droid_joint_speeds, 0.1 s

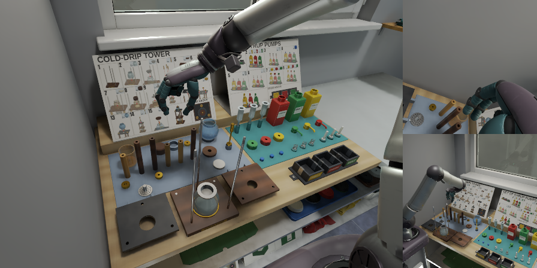R joints 34 37 35 92 32 52 -98, 555 69 1071, 2 15 -99, 29 95 15, 36, tips 15 21 124, 24 72 125, 6 72 125, -10 40 66, -22 39 59. Torso joints 749. Base. Camera 93 226 1383, 69 -36 -63, -41 -91 6

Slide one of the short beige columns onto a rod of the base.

[-0.28, 0.15, -0.21, -0.10, 0.04, -0.43, 0.54, 0.63, 0.000, 0.000, 0.000, 0.000, 0.000, 0.000, 0.000, 0.000, 0.000, 0.000, 0.000, 0.000, 0.000, 0.000, 0.000, 0.000, 0.000, 0.000, 0.00]
